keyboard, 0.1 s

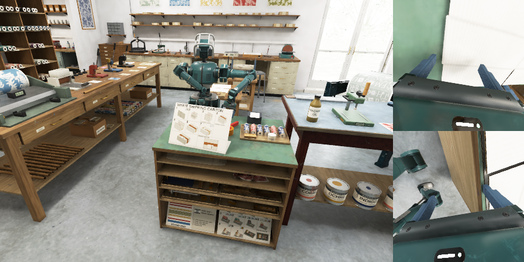R 58 787 2072, -5 97 -23, -20 -24 -95, 110. L 281 740 1860, -20 98 4, -96 -20 18, 100. Base. Camera 786, 1 44 90, 100 -1 0

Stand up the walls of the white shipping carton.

L> a3 f6 s1
